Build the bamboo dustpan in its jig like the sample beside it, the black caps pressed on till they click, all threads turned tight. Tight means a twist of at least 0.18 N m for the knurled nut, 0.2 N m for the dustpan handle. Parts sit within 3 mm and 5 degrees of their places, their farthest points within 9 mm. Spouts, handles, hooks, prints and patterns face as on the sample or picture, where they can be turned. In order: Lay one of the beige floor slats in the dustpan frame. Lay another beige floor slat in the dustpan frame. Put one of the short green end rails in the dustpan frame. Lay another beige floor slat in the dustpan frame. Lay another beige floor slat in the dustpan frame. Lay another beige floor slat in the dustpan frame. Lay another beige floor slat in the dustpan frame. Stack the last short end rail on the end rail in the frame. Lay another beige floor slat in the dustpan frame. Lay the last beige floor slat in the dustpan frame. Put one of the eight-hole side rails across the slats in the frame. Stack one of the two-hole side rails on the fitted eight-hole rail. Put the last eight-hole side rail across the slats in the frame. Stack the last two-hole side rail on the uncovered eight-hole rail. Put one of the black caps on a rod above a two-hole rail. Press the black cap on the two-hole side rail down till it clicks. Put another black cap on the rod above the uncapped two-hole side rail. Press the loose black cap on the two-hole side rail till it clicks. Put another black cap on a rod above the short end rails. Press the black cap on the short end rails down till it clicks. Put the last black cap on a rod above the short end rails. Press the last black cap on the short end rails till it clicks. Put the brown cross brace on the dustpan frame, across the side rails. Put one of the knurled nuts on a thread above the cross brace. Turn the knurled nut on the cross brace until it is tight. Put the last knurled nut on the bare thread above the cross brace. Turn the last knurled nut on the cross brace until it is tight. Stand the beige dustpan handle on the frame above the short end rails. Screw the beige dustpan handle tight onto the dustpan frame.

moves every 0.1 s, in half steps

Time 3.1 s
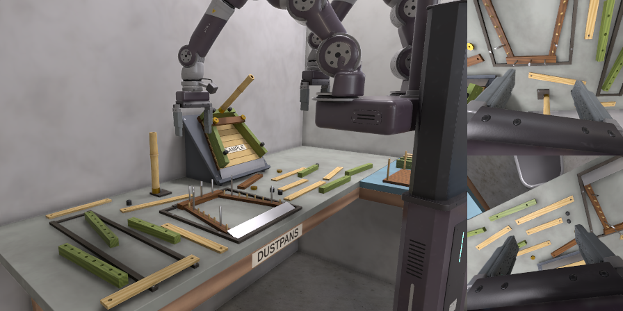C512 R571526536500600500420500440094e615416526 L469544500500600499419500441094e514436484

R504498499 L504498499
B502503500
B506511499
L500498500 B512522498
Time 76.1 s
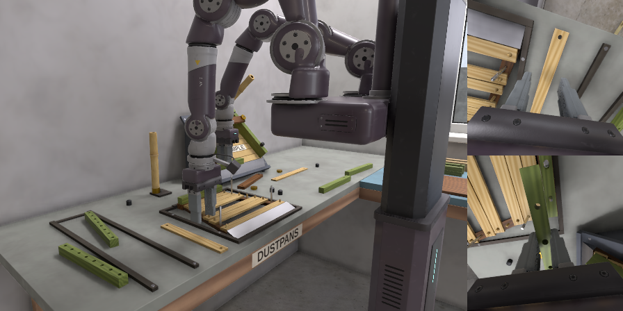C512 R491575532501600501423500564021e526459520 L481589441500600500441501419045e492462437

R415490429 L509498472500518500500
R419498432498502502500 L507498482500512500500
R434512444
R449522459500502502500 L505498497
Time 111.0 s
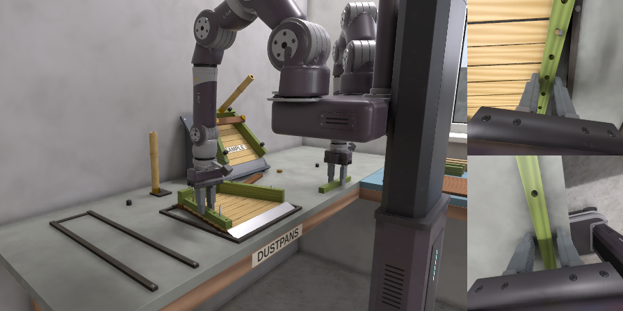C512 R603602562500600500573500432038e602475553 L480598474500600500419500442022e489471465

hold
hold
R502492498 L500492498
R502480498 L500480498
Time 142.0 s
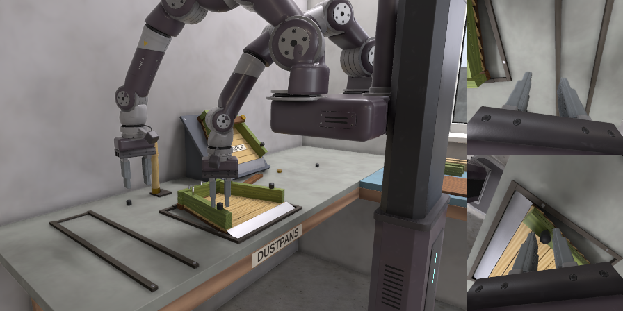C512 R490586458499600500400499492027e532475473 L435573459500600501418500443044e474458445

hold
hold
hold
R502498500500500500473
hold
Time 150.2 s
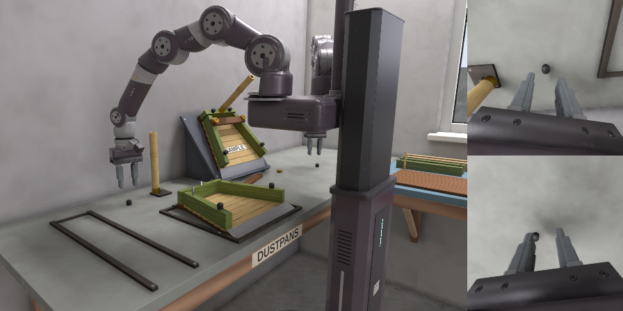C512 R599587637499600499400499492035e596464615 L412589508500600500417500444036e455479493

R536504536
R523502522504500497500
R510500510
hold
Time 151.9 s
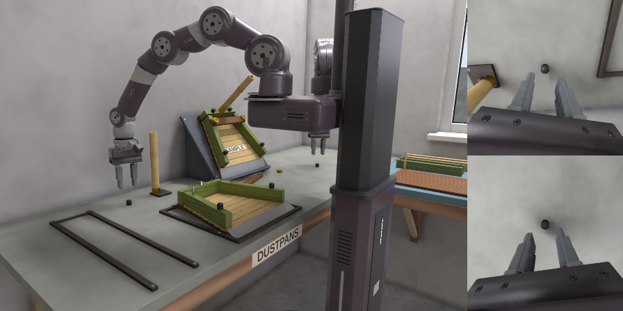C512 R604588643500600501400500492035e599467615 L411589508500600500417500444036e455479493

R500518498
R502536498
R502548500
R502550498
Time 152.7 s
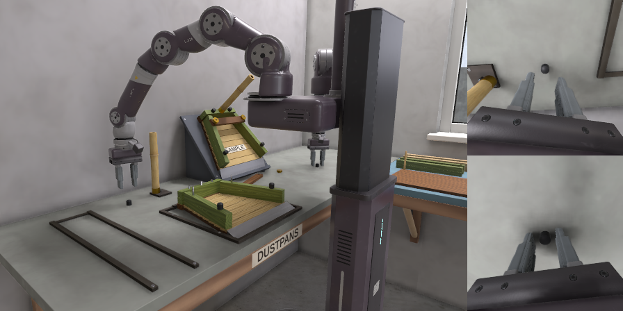C512 R604603643500600500400500492035e600480618 L411589508500600500417500444036e455479493

hold
R502498498
hold
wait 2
R500498498500500500465
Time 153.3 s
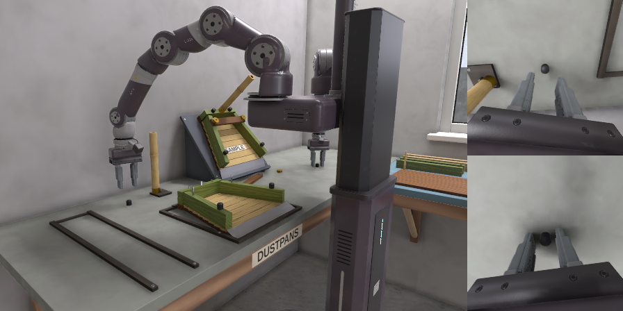C512 R604603643500600501400500492035e600481618 L411589508500600499417500444036e455479493

hold
hold
hold
R500490498
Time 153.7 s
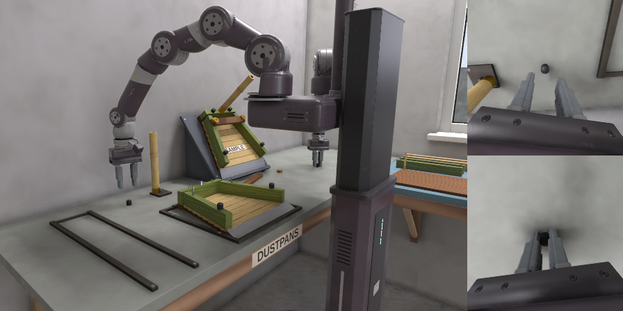C512 R604603643500600501400500492016e600481618 L411589508500600500417500444036e455479493

R500478498
R492462489
R476446474
R454444454498500502500
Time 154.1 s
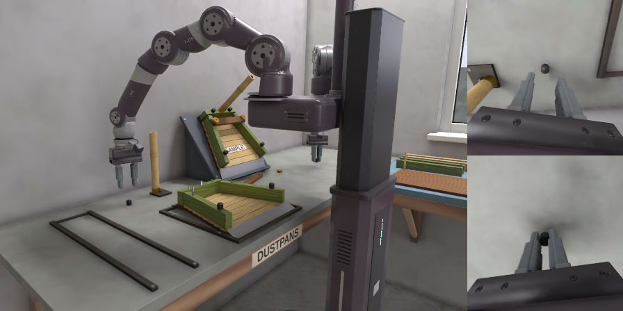C512 R600595640500600501400500492016e598473617 L411589508500600499417500444036e455479493

R434456436
R427472429498500500500
R434484436
R444490444
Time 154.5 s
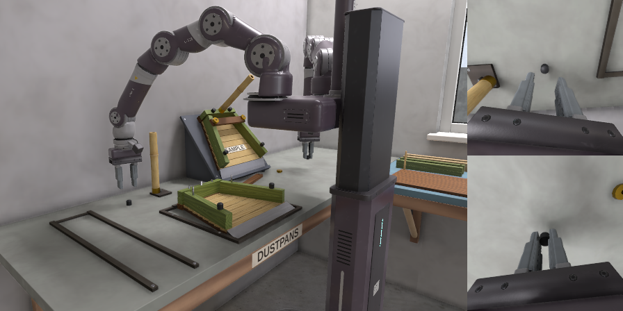C512 R586590627500600500400500492016e588464615 L411589508500600499417500444036e455479493

R444492442
R432490434
R420488424
R417488419
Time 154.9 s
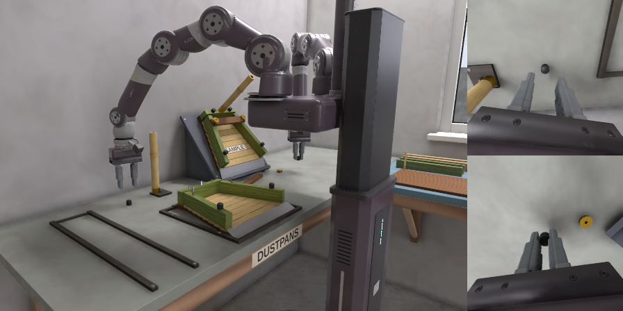C512 R572588613500600500400500492016e574461613 L411589508500600499417500444036e455479493

R417488419
R417490421
R417490421
R418490418
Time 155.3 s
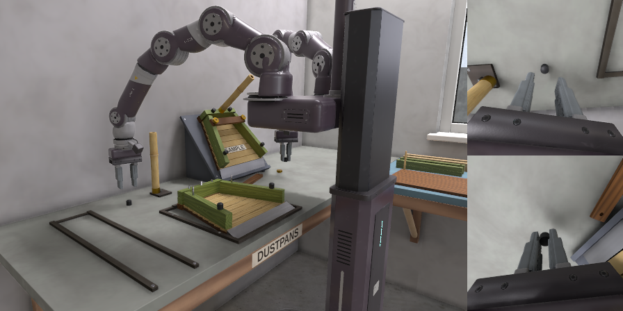C512 R554586596500600501400500492016e553460605 L411589508500600499417500444036e455479493

R418488418
R417488421
R417490421
R417490421
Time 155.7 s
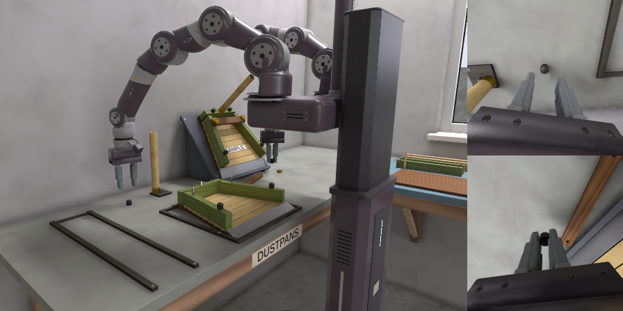C512 R537584580500600501400500492016e532458589 L411589508500600500417500444036e455479493

R417490421
R502498500500500500500
hold
hold
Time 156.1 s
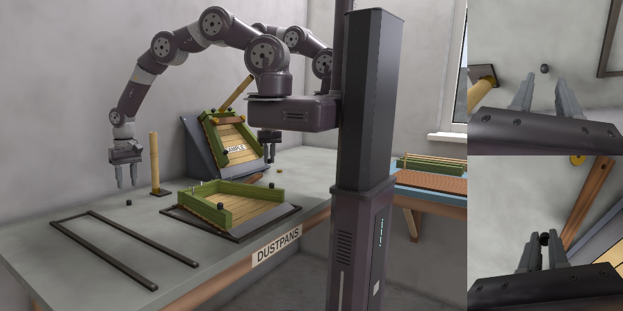C512 R536583578501600501400501493016e528457584 L411589508500600500417500444036e455479493

hold
hold
R502500498
R506498489
R512496477
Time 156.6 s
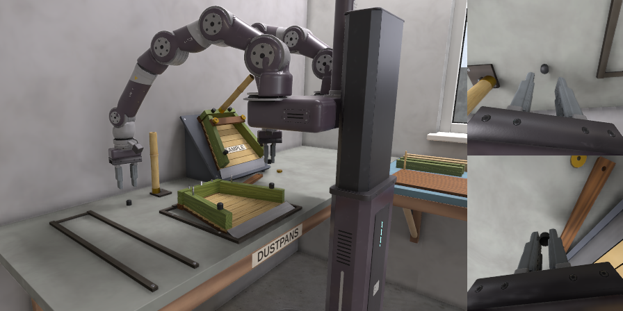C512 R536583576501600501400501493016e528457583 L411589508500600500417500444036e455479493

R517494462
R518492447
R500490431
R474490420498500502500
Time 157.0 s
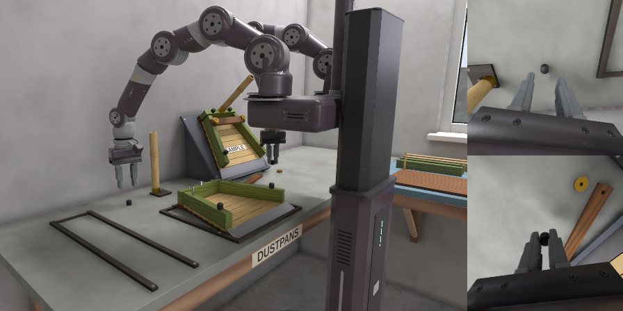C512 R537582564501600501400501493016e523458575 L411589508500600500417500444036e455479493

R446490421
R426492427
R412492436
R407492441
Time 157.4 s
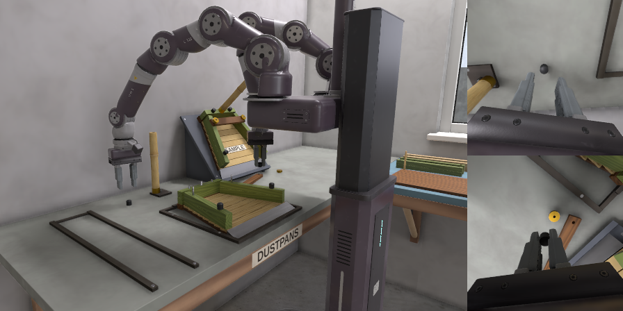C512 R522580549500600501400500493016e515454553 L411589508500600500417500444036e455479493

R406492445
R404492448
R404492448
R404492450
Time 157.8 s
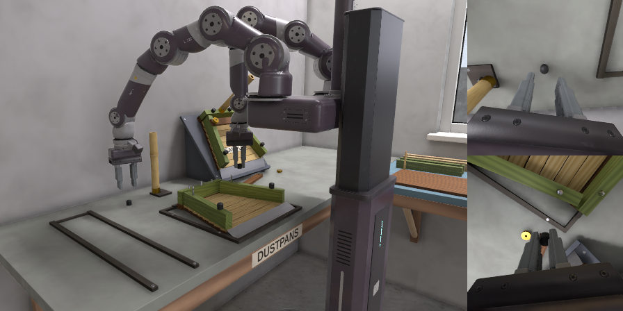C512 R502579538500600500400500493016e514453539 L411589508500600500417500444036e455479493

R406492449
R411494451
R424494458
R438494467
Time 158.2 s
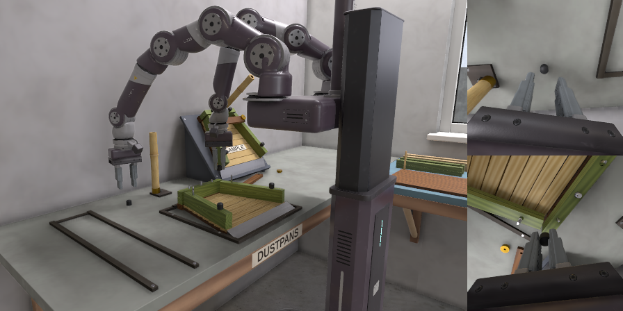C512 R485578528500600500400500493016e512456532 L411589508500600500417500444036e455479493

R459494478
R477496486
R491498494
hold
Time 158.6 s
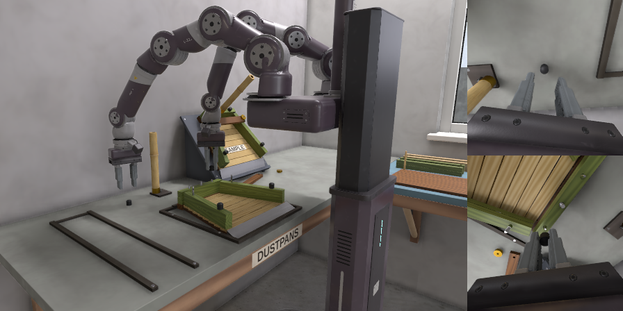C512 R480577526500600500400500493016e511458530 L411589508500600500417500444036e455479493

R502498500
hold
R502500500 L502498500
R504508501 L504506499
R504516501 L504516499
R502526502 L504534501
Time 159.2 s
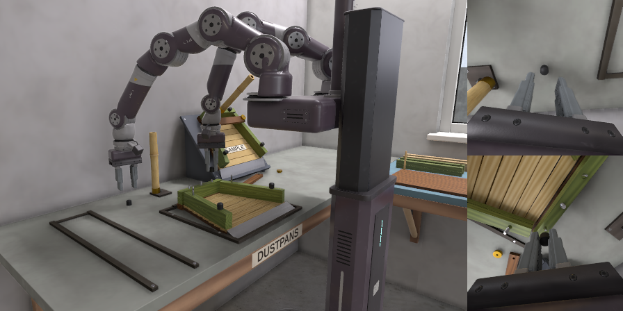C512 R480579526500600500400500493016e511460530 L411591508500600500417500444036e455481493

R500530500 L504548501
R502526500 L504552501
R502518500 L502544502
R504514501 L502532500
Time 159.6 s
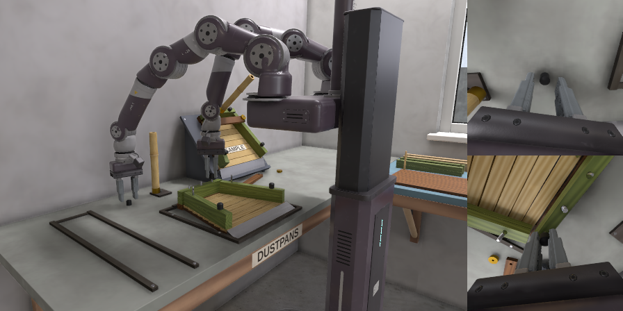C512 R480585526500600500400500493016e509464530 L411601508501600500417500444036e454490493

R504510501 L504518499
L502506500
hold
hold
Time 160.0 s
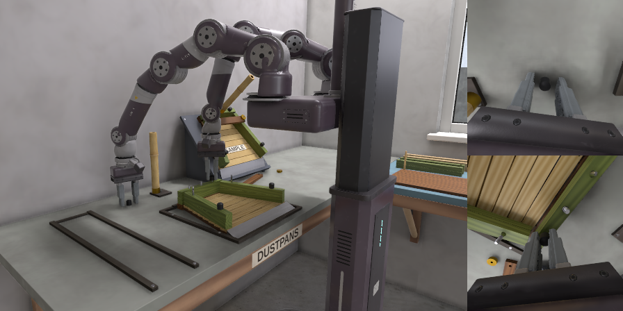C512 R480586526500600500400500493016e509466530 L411604508500600500417500444036e454493493

hold
hold
hold
R504500501 L505496503
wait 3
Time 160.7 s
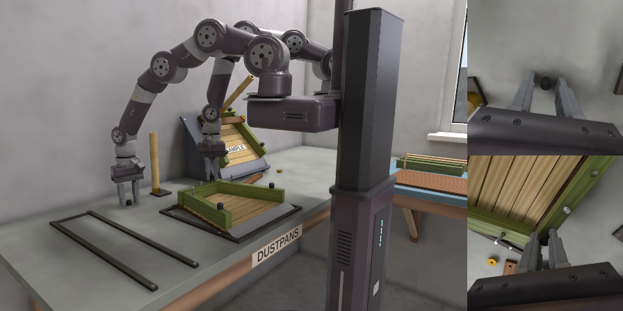C512 R480587526500600500400500493016e509466530 L412604508500600500417500444036e454492493

R502498502502500500510
hold
R502498500500500500500
hold
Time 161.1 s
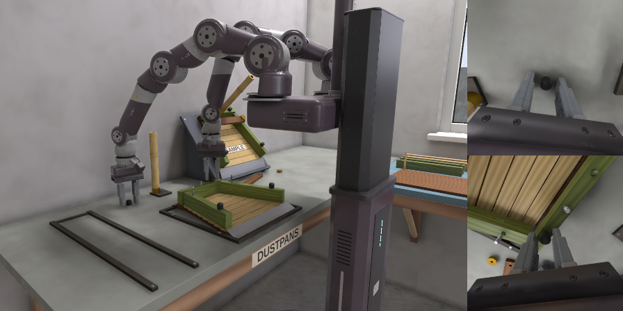C512 R480587526500600500400500493026e509466530 L412604508500600500417500444036e454492493

R504492499
R504482501
R502476502
R502476500
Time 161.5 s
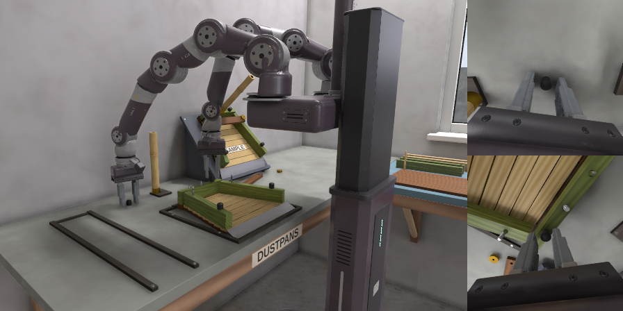C512 R480584526500600500400500493026e510463530 L412604508500600500417500444036e454492493

R502482500
hold
hold
hold
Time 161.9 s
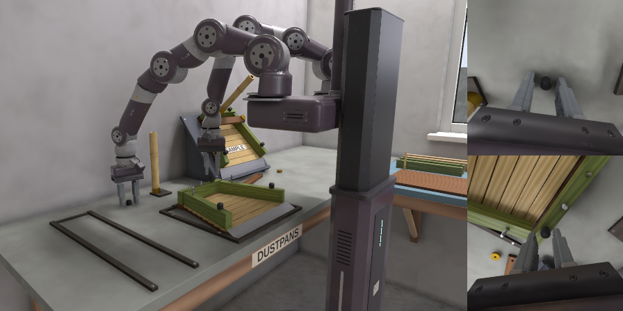C512 R480582526500600500400500493026e510462530 L412604508500600500417500444036e454492493

R502498500500500500474
hold
hold
hold
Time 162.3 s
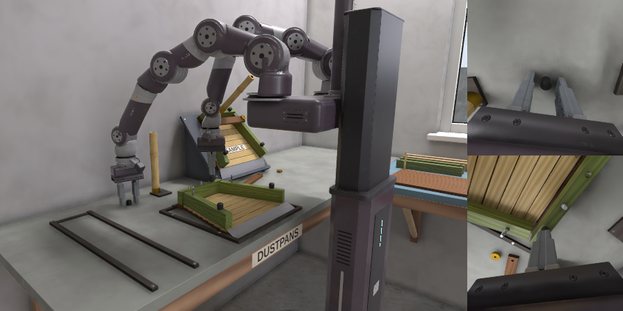C512 R480582526500600500400500493000e510462530 L412604508500600500417500444036e454492493

R504504501
R504510501
R502518500
R502522500
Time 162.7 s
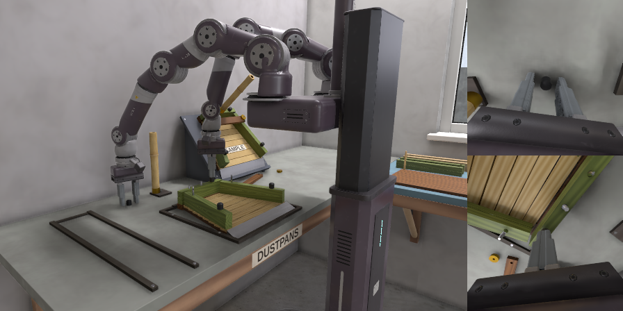C512 R480584526500600500400500493000e510464530 L412604508500600500417500444036e454492493

R504522499
R504526501
R504530501
hold
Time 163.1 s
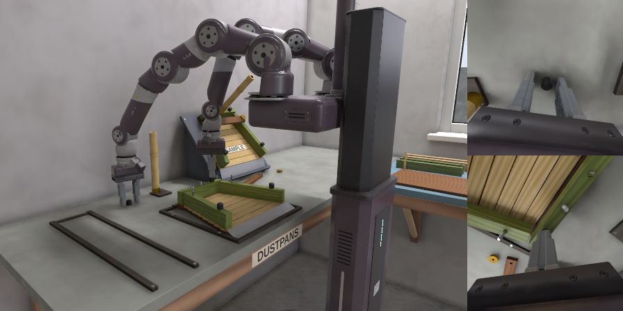C512 R480584526499600500400499493000e509464530 L412604508500600500417500444036e454493493

R504524501
R504510501
R504502501
R504494499
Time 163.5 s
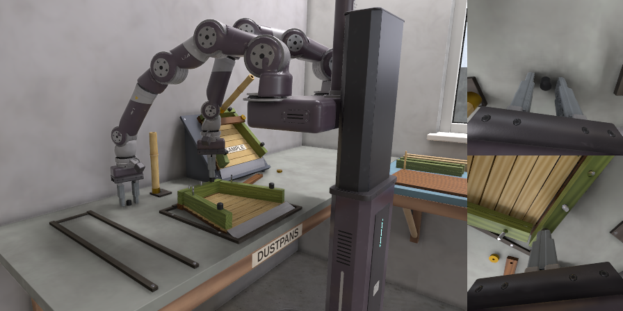C512 R480584526500600500400500493000e509464530 L411604508500600500417500444036e454493493

R504492499500500502527
hold
hold
hold
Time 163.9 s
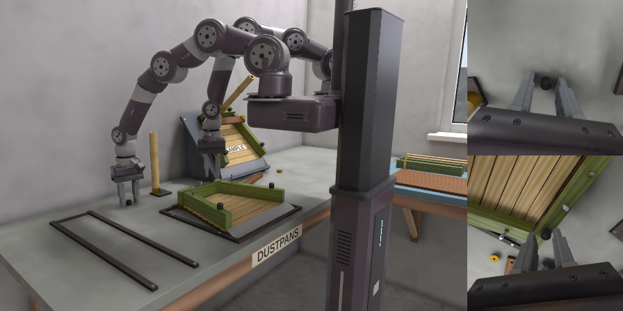C512 R480583526500600500400500493027e510463530 L412604508500600500417500444036e454492493

R502502502
R502512502
R502518500
R502518500
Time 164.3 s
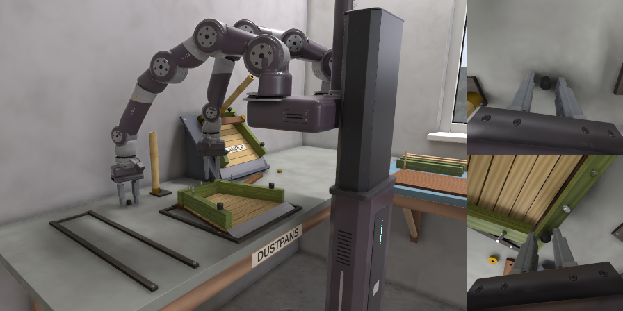C512 R480586526500600500400500493027e509465530 L412604508500600500417500444036e454492493

R502512500
hold
hold
R504498501500500500473
